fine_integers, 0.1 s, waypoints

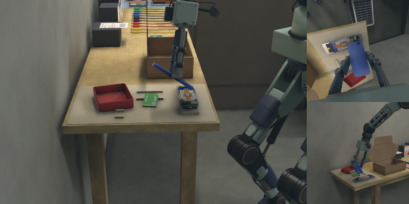R 590 12 112, 26 17 -95, 43 86 27, 58. Camera 1170 873 524, -45 -77 -44, -86 51 -1
59007,1195,11181,7007,28186,3372,5764

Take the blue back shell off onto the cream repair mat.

61118,1499,11511,-746,28460,1436,4807
